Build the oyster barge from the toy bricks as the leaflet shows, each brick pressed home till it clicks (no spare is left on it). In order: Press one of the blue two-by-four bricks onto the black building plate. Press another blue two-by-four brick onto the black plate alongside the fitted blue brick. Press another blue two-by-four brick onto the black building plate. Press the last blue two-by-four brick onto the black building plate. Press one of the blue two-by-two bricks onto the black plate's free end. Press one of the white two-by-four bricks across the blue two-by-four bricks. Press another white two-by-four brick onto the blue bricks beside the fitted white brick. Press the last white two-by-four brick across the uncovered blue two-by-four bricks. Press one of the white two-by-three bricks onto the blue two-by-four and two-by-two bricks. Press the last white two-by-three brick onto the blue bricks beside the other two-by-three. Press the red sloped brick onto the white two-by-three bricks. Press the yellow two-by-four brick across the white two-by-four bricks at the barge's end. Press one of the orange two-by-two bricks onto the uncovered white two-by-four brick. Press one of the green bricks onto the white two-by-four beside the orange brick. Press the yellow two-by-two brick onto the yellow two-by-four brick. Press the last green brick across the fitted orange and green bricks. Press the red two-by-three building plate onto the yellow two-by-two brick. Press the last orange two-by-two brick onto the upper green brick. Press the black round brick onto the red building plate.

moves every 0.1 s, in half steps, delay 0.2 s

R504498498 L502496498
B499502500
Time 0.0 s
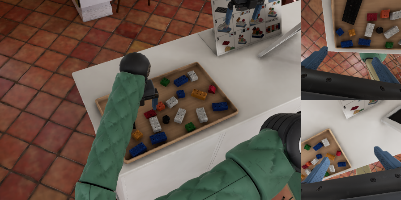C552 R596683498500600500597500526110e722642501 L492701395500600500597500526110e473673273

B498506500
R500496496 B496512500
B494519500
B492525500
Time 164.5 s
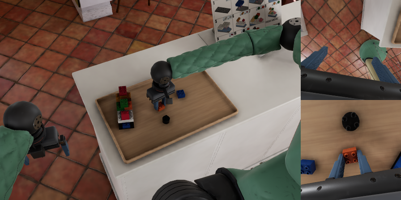C552 R514752437500600500416500445030e636666456 L425701351500600500597500526110e406673229

R500448498
R494430496500502500500e484464503
R476418493500508500500e470456504
R455416487500514500500
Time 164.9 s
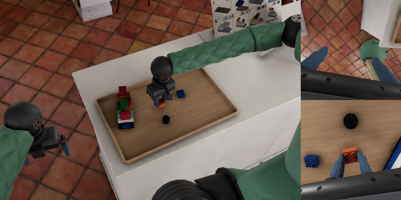C552 R514744438500600500416500445030e637663457 L425701351500600500597500526110e406673229

R431430482500518500500
R413438479500522500500
R411464479500522500500
R417482481500522500500e403502483
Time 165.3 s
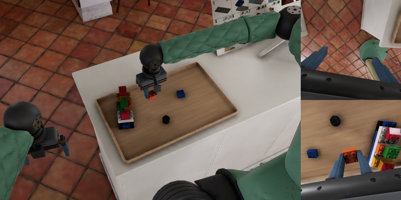C552 R502728435500600500411500455030e628654457 L425701351500600500597500526110e406673229

R431494482500522500500e421502484
R443494485502522502500
R455498487502522502500
R464494492500520500500
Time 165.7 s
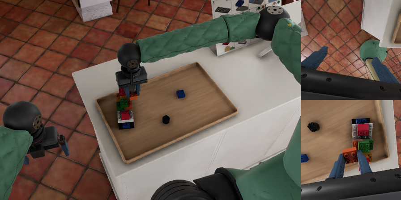C552 R486725432501600500405501469030e610653454 L425701351500600500597500526110e406672229

R476498493500516500500
R486498495500512502500
R496500498
R500502498500502500500
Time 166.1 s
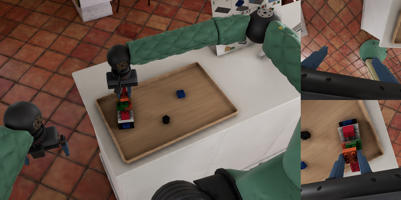C552 R477725430500600500401500484030e601654452 L425701351500600500597500526110e405673229

hold
hold
hold
R504512498
R504526498
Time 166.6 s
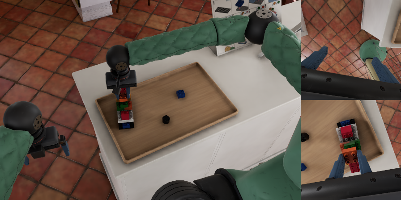C552 R476726430500600500401500486030e600655452 L425701351500600500597500526110e405673229

R504524498500498500500
R504512498
R504508498
R502510498
